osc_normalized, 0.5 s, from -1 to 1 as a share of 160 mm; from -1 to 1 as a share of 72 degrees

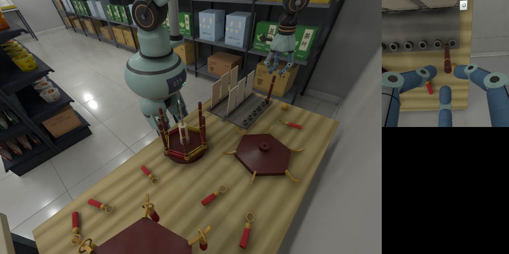R 506 194 187, -1 0 -100, 65 76 0, 27, tips 0 -22 146, 19 11 147, -19 11 146. Base. Camera 649 -595 562, -47 55 -69, 81 58 -8

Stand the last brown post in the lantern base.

[0.019, 0.026, -0.037, 0.000, 0.000, 0.000, 0.62, 0.000, 0.000, 0.000, 0.000, 0.000, 0.000, 0.000, 0.000, 0.000, 0.000, 0.000, 0.000]
